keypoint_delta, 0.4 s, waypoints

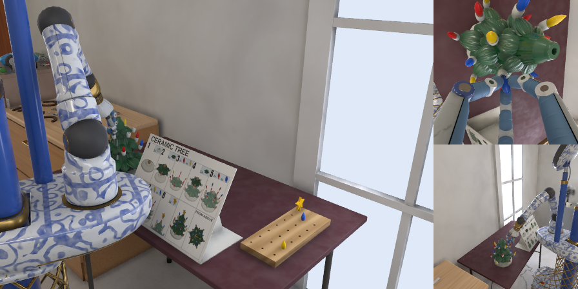R -410 544 1512, 22 89 39, 96 -27 9, 9, tips 0 -12 146, 11 6 146, -10 6 147. Base. Camera 1514, 0 37 93, 100 -1 0

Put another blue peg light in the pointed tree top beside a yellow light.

R500508503508498502492503500t500508496i490493494m511494494 B500500500
